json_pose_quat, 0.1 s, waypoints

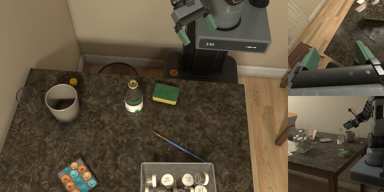R 356 -130 299, 68 55 -48, 57 -81 -12, 94. Camera 1102 -248 1081, -53 -5 -85, -9 100 0
{"arm": {"position": [0.356, -0.130, 0.299], "rotation": [0.203, -0.827, -0.231, -0.471], "gripper": 0.094}}

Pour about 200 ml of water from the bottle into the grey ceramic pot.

{"arm": {"position": [0.363, -0.158, 0.279], "rotation": [0.208, -0.829, -0.237, -0.461]}}
